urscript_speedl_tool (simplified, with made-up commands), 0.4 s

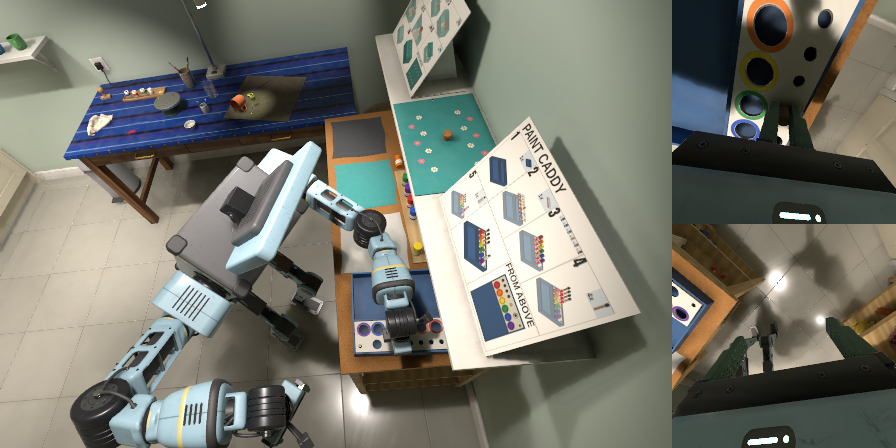R -213 893 35, 0 100 0, -49 0 -87, 110. L 63 1067 233, 0 100 0, 13 0 -99, 14. Base. Camera 1127, -10 84 53, 99 12 0

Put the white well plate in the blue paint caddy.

right: speedl(in_tool([0.000, 0.000, 0.000, 0.00, 0.00, 0.00]), a=5)
right: rq_move(0)
left: speedl(in_tool([0.000, -0.005, 0.000, 0.00, 0.00, 0.00]), a=5)
left: rq_move(255)
set_base([0.000, 0.000, 0.000])
